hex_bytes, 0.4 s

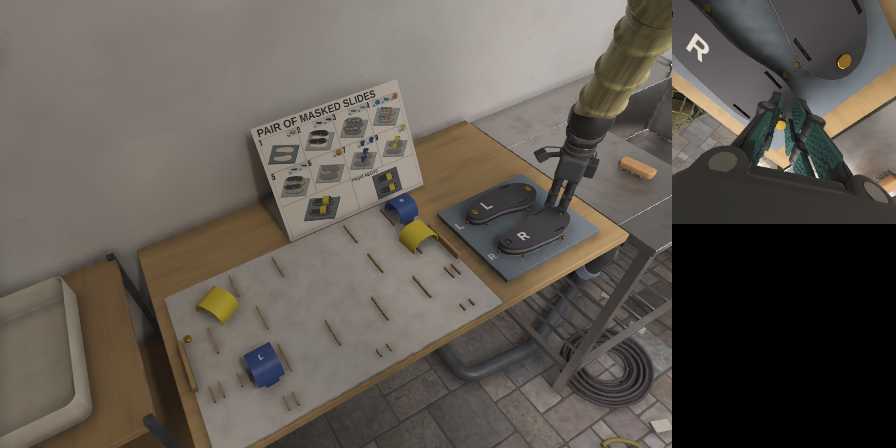R 494 771 805, 0 100 0, 52 1 85, 15. Base. Camera 853, -5 71 70, 100 7 0

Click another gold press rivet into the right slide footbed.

80280483E800800800E91800800800
